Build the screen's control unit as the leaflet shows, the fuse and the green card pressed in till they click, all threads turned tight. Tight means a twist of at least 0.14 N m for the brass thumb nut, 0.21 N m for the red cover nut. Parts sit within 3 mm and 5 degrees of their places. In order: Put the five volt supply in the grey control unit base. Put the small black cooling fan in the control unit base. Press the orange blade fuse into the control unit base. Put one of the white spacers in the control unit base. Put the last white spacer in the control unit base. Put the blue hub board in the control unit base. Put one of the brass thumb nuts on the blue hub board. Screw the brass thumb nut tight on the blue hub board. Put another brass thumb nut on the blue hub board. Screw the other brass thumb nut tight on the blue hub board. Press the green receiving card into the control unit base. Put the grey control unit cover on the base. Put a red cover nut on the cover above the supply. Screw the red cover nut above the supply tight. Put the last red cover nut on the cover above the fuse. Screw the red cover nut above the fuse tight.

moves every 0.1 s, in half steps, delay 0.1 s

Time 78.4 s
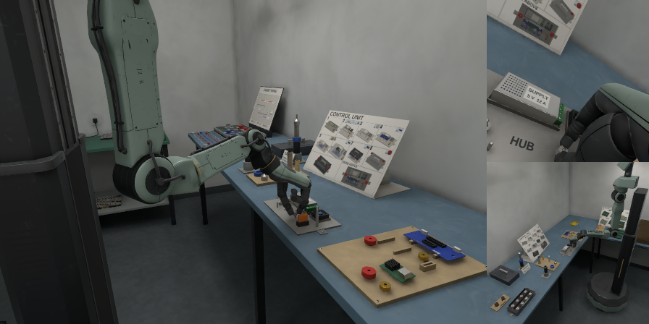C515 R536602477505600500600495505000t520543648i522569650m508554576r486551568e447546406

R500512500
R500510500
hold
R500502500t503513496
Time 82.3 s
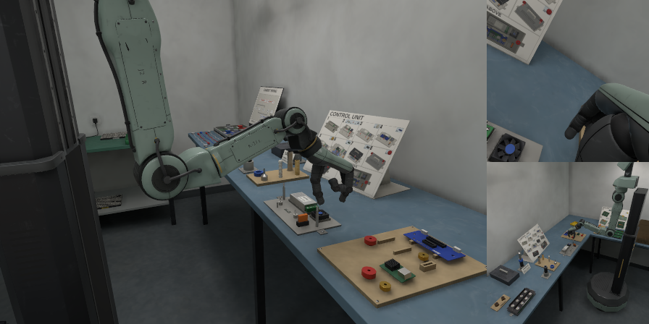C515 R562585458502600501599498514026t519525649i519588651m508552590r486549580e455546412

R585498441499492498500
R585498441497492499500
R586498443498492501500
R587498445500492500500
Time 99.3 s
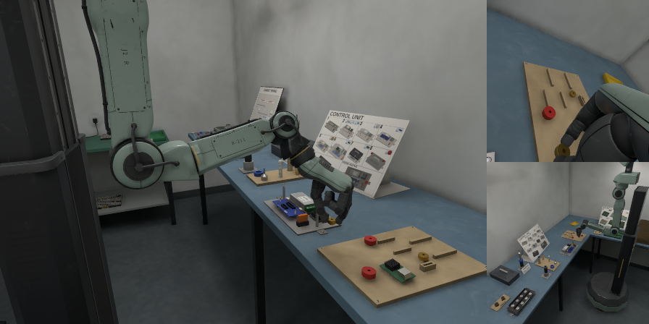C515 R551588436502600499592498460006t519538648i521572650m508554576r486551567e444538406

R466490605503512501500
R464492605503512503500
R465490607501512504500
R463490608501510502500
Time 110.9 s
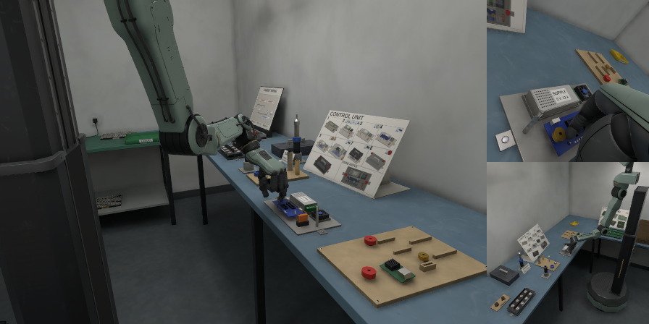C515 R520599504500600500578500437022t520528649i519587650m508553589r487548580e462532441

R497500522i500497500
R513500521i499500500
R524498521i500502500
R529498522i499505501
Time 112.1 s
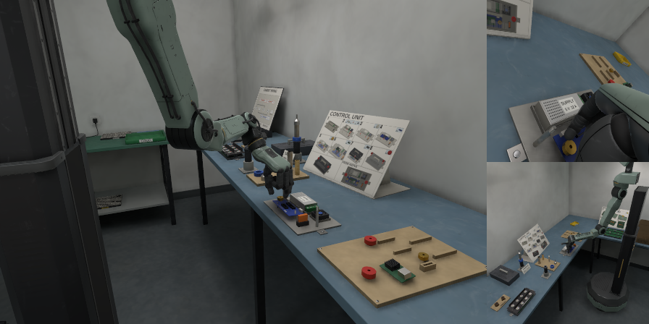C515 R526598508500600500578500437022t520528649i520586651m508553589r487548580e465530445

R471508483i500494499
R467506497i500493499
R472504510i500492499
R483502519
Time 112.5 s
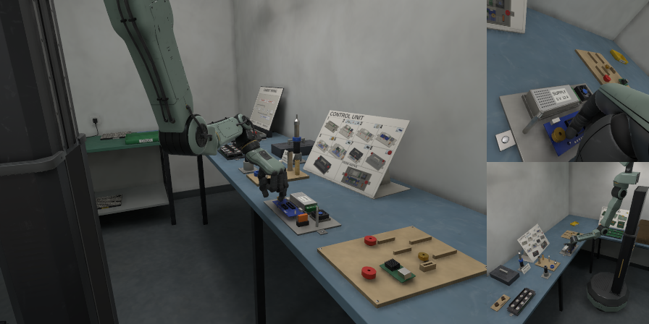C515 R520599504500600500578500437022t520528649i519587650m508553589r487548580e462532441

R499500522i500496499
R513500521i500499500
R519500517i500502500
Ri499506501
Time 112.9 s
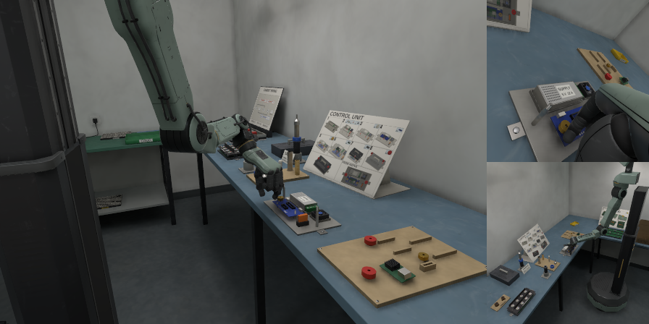C515 R519600508500600499578500437018t520528649i521578649m508553589r487548580e463531445

Ri499508501
Ri499509502
Ri499510502
R504500501i498511502
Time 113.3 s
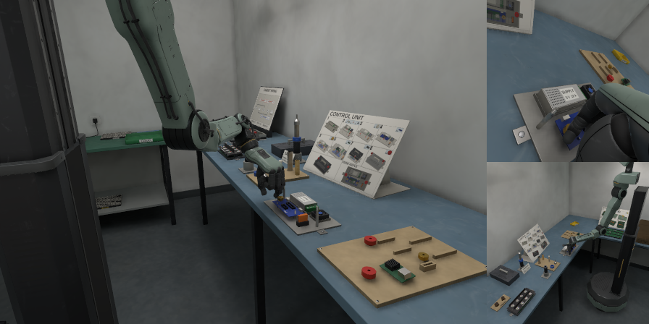C515 R520600510500600500578500437018t520529649i521578649m508553589r487548580e463530446

R513500506i498512501
R525500511i498513501
R532498506i498513501
R534496495i498514502
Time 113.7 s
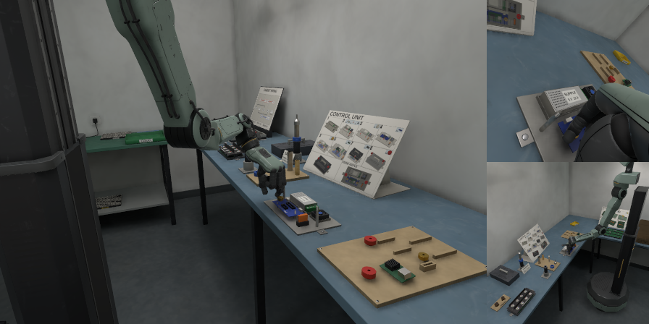C515 R522599512500600500578500437018t520529649i520579649m508553589r487548580e465529448

R524498483
R510498480i500499500
R492500477i501493499
R478502480i501492499
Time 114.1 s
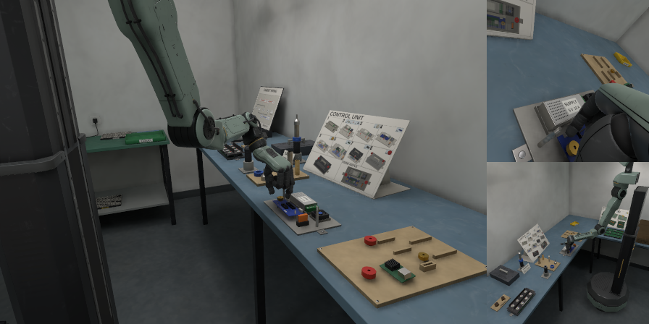C515 R527599509499600500578500437025t520529649i519592651m508553589r487548580e466529447

R475506481
R476508481i500494499
R471508489i500492499
R469504502i501492499
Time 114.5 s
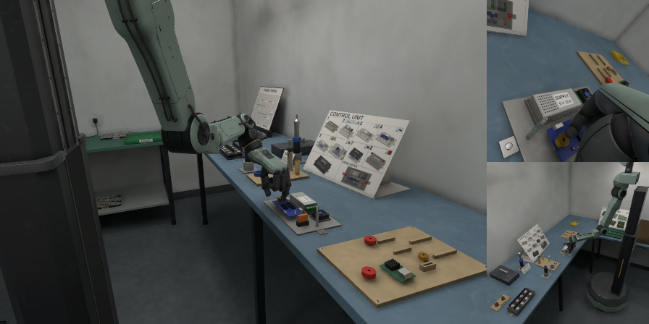C515 R523599505500600500578500437023t520528649i519589650m508553589r487548580e463532442

R477500514i501493499
R489500523i501494499
R506500523i500500501
R520500521i500503501
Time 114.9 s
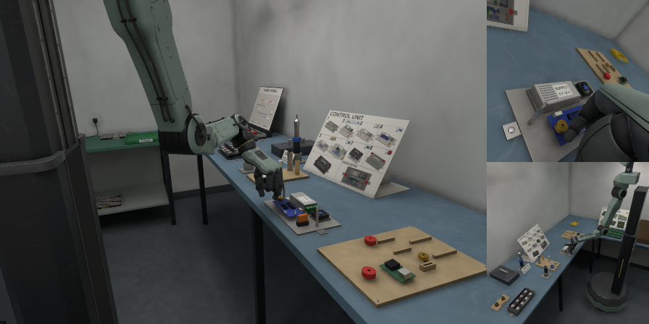C515 R518600507500600500578500437019t520528649i520581649m508553589r487548580e462532443

R525500519i499504501
R527498518i499507501
R530496509i499509501
R533494497i499510501
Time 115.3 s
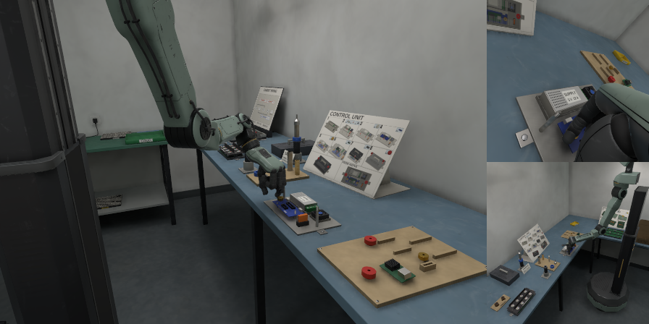C515 R522600511500600500578500437018t520529649i521578649m508553589r487548580e465529448

R525496485
R510498480i500501500
R492500477i500497500
R478502480
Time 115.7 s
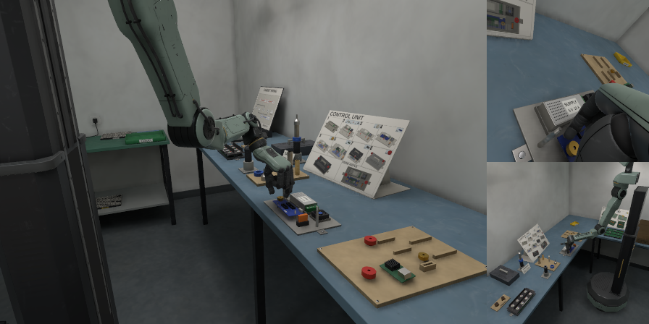C515 R527599509499600500578500437022t520529649i520587650m508553589r487548580e466529447

R475506481i500497500
R475510481
R471510489i500495499
R469508502i500494499
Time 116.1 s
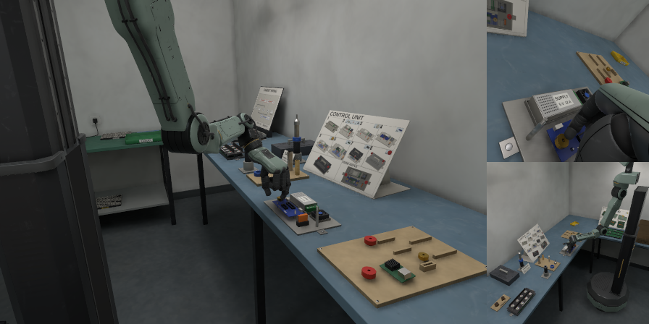C515 R522599504500600500578499437022t520528649i520587650m508553589r487548580e462532441

R475506515
R488502521i500495499
R505500521i499500500
R520500521i500502500
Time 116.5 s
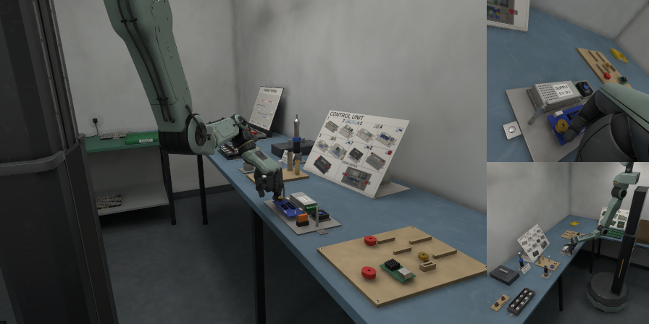C515 R518600507500600500578500437020t520528649i520581649m508553589r487548580e462532443

R526498521
R530498519i499507501
R533496510i499508502
R531494498i499509502
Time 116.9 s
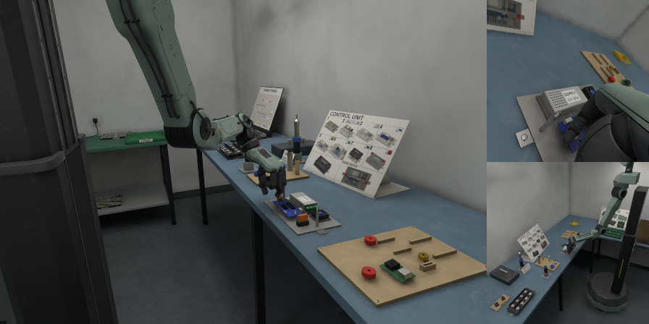C515 R523599512500600500578500437018t520528649i521579649m508553589r487548580e466529449

R523494486i499504501
R510496480i500499500
R492500477
R478504480
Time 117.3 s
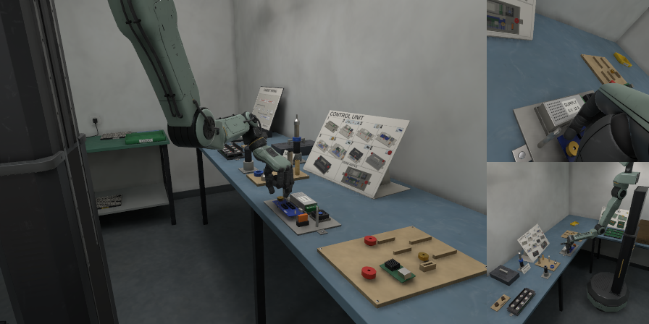C515 R527598509499600500578500437021t520529649i520585650m508553589r487548580e466530446

R474508479i500498499
R475510481
R471512489
R470510498i500497500
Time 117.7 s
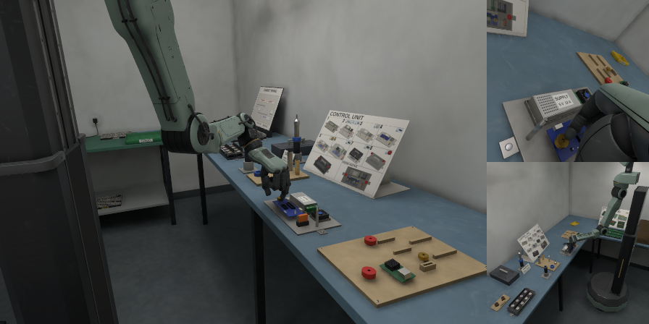C515 R523598505501600500578499437021t520528649i520585650m508553589r487548580e463532442

R479510501
R492506503i500498500
Ri500501500
hold
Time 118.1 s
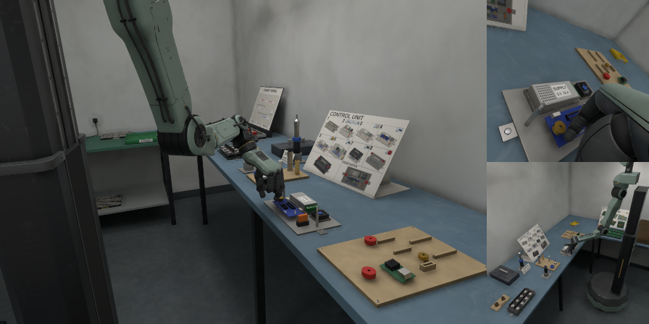C515 R519600505500600500578500437020t520528649i520582650m508553589r487548580e462532441

R498500501
R497500510
R496498518
R507498521
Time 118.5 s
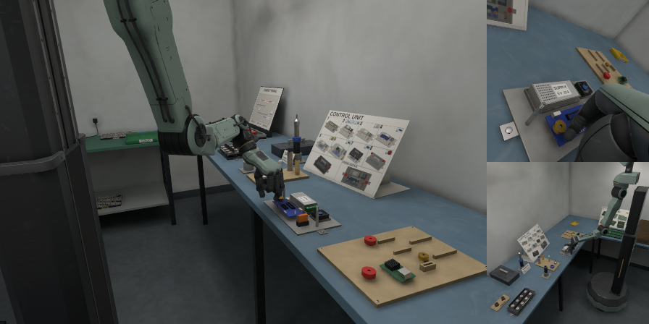C515 R518600506500600500578500437021t520528649i520584650m508553589r487548580e462532443

R520500523
R530500526
R533498522i499506502
R533496510i499508502
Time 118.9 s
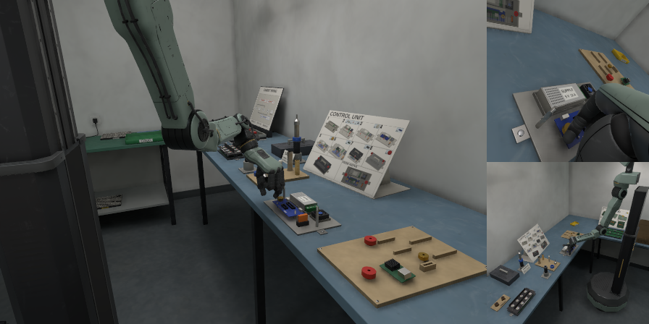C515 R521599511499600500578500437018t520528649i521578649m508553589r487548580e465529449

R530494496i499508502
R522494484i499504500
R510496480i500499499
R493500479
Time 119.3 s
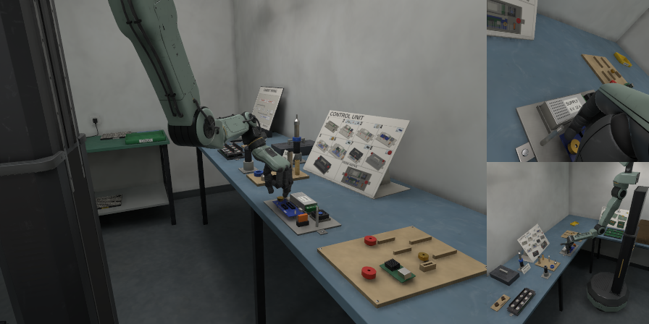C515 R527599510499600500578500437022t520529649i520586651m508553589r487548580e466529448

R478504480i500499500
R474506479
R474510479
R472512486
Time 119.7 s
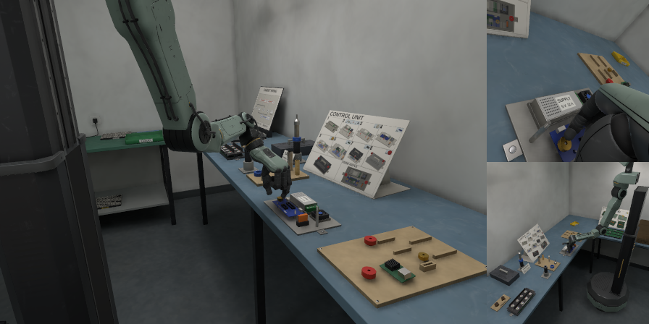C515 R524598506500600500578500437021t520528649i520584650m508553589r487548580e464531443

R470512498i499499500
R476512510
R488504521i500498500
R506498523
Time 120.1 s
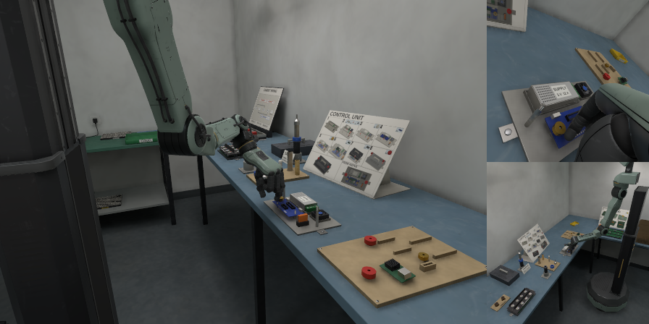C515 R518600506500600500578500437021t520528649i520584650m508553589r487548580e462532443

R520498523
R529498524
R533498522i499505501
R533496510i499508501
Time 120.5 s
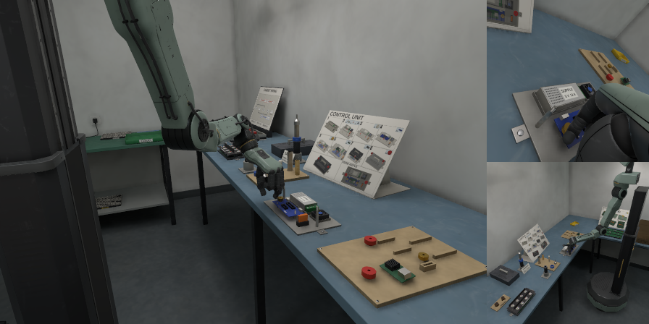C515 R520600510500600500578500437017t520528649i521577649m508553589r487548580e464530447

R531492498i499508501
R523492486i499506500
R508496480i500501500
R492502477i500498500
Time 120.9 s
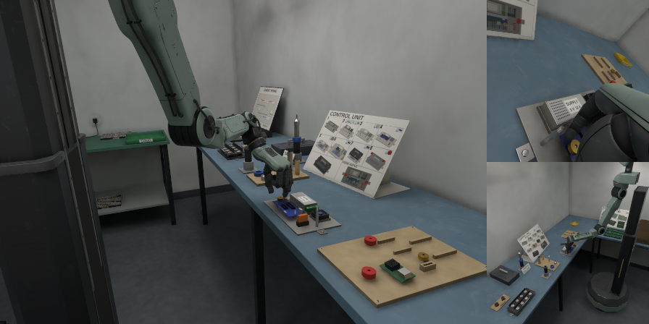C515 R527598510499600500578500437022t520529649i520586650m508553589r487548580e466529447

R478504480
R474506479
R475508481
R471512489i500498500
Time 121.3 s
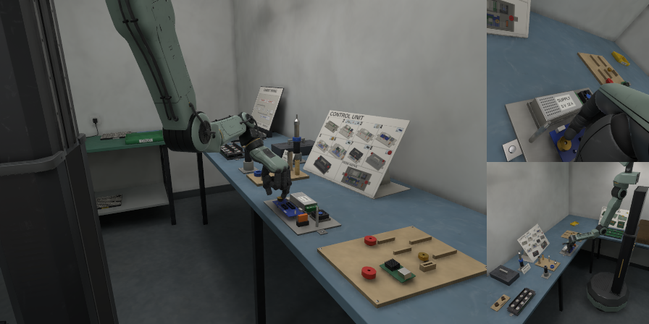C515 R523598506501600500578500437021t520528649i520584650m508553589r487548580e463532442

R471512495
R492510490
R520504485
R531500487
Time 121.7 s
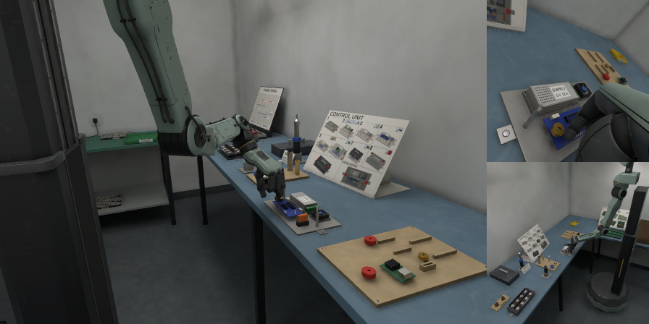C515 R520600503500600500578500437020t520528649i520583650m508553589r487548580e462533440

R532500493
R527500505i500501500
R521500512
R511502509
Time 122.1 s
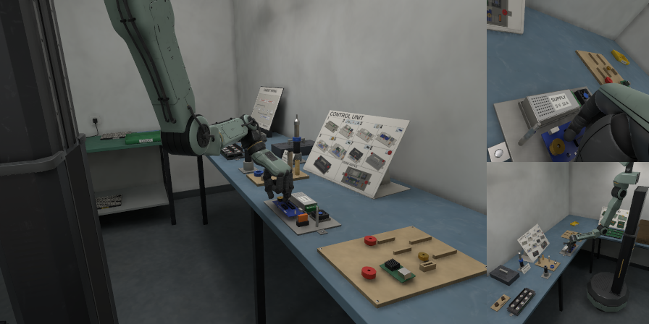C515 R526600503499600500578500437020t520528649i520583650m508553589r487548580e464532441

hold
R500502500
hold
hold
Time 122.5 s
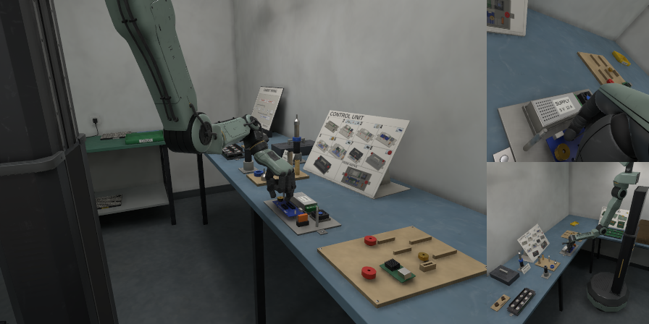C515 R528600504500600500578500437021t520528649i520584650m508553589r487548580e465531443

R501500502
hold
hold
R500502500t500503500i500496500
Rt500505500i501494500
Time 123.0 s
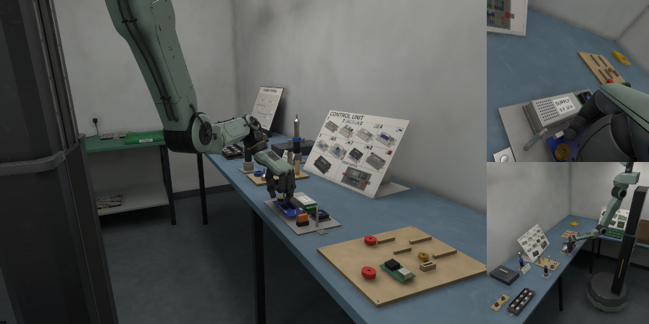C515 R528600504500600500578500437021t520528649i520584650m508553589r487548580e465531443

hold
Rt500504500i501494500
Rt500504500i501494500
Ri500495500
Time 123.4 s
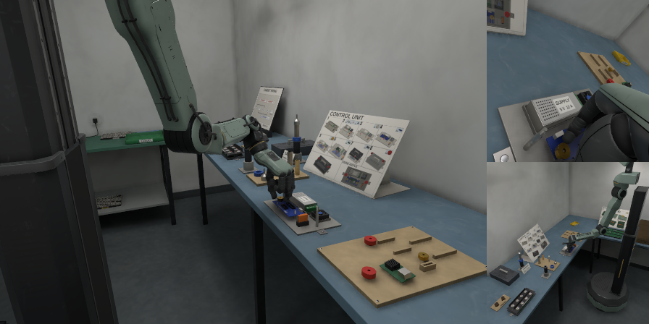C515 R528600504500600500578500437012t520534649i521577650m508553589r487548580e465531443

Rt500504500i500499500
Rt500504500
Rt499504500
R500500500500504500500t500503499i501493498
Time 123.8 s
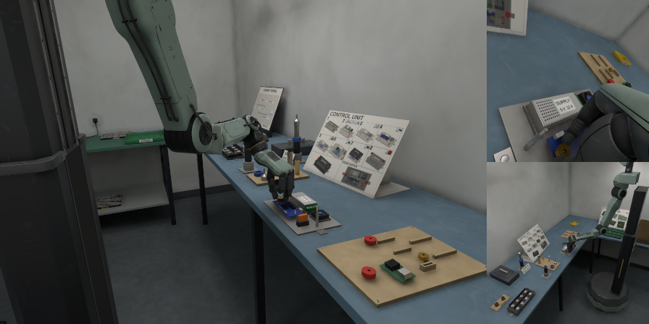C515 R528600504500600500578500437008t520538649i521576651m508553589r487548580e465531443

R500500500500524500500t500511497i502484496m500500497r500500497
R500500500500544500500t502518494i504477493m500499496r500500496
R500500500500552500500i503479493
R498500501500554500500t503520493i503478492m500500496r500500497
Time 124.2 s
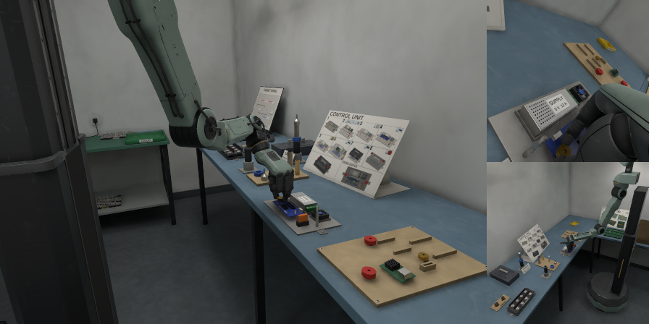C515 R528600504500600500562500422005t518539648i522573650m508552586r487548576e468529447

R498500501498554501500i503479492m500500496r500500497
R497500499499554503500t505519493m500500496r500500497
R498500501501554502500m500500496r500501497
R498498501500550500500m500500496r500501497
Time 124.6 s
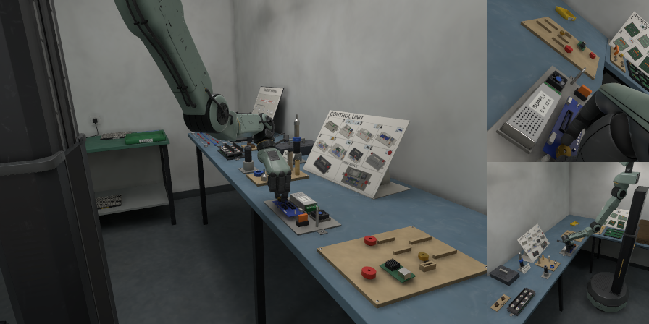C515 R528601504500600500525500403004t517539648i522572650m508552582r487548573e475522458

R500498500498530501500
R500498500499510503500t507519494m500500497r500501497
R498498501501502502500
Rt508519494m500501498r500501498
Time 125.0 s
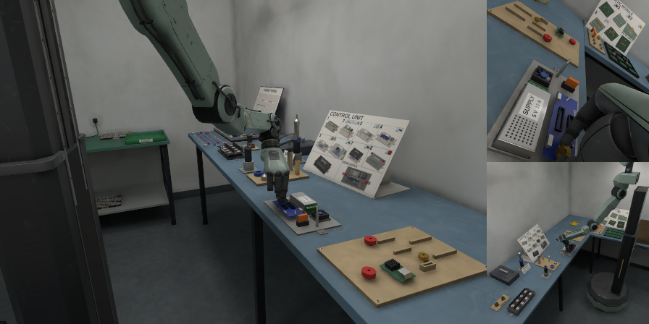C515 R528601504500600500507500400004t517539648i522572650m508552577r486550569e480517463

Rt506514496i501485495r500501499
Rt501505499i500495499m500500501r500500501
Rt499500500i500501500
Rt500499500r500499501
Rt500499500
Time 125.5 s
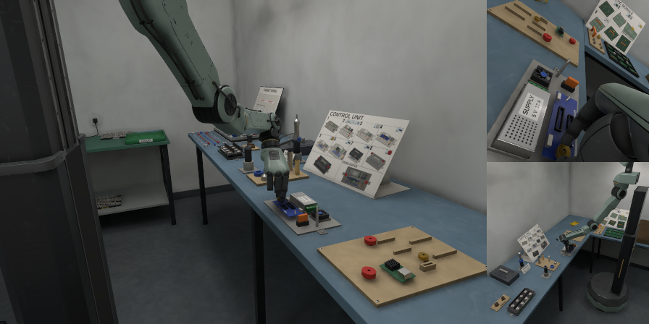C515 R528600504500600500507500400006t516538648i522574650m508553578r486550569e480517463

R500500500i500500499
Rt500497500i500502500
Ri500503500
hold
R500500500i500502500m500499502r500500502
R500498500500498500500t502499500i499501500m500499507r500499506
